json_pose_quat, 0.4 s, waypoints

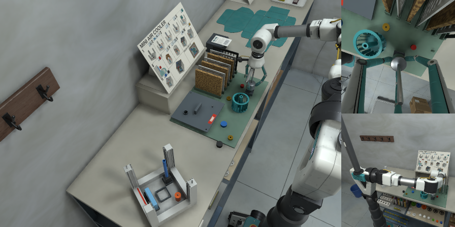R 376 -584 99, 0 0 -100, -16 -99 0, 41, tips 0 -26 199, 24 15 199, -23 13 199. Base. Camera 160 542 1217, 36 -52 -78, -87 -49 -7
{"arm": {"position": [0.376, -0.584, 0.099], "rotation": [0.001, 0.997, -0.083, 0.000], "gripper": 0.041, "thumb": [0.000, -0.026, 0.199], "index": [0.024, 0.015, 0.199], "middle": [-0.023, 0.013, 0.199]}, "base": [0.000, 0.000, 0.000]}

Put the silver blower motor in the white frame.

{"arm": {"position": [0.383, -0.557, 0.189], "rotation": [0.001, 0.997, -0.077, 0.001], "gripper": 0.027, "thumb": [0.000, -0.011, 0.195], "index": [0.005, 0.003, 0.193], "middle": [-0.004, 0.002, 0.193]}}
